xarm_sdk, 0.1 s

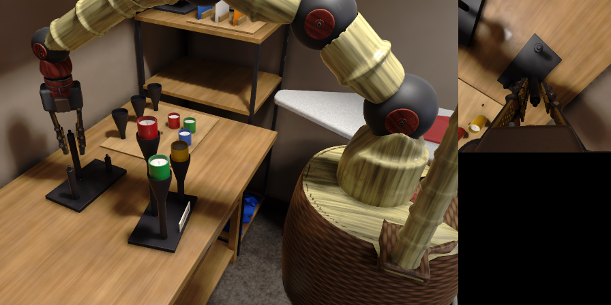R 800 36 131, 0 1 -100, 78 62 0, 28. Base. Camera 141 703 728, 25 -78 -57, -94 -34 5
arm.set_servo_cartesian([799.8, 35.5, 130.9, 179.8, -0.2, 128.6])
arm.set_gripper_position(181)
base.move(0.0, 0.0, 0.0)

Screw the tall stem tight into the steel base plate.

arm.set_servo_cartesian([799.9, 36.1, 129.9, 179.9, -0.2, 148.6])
arm.set_gripper_position(46)
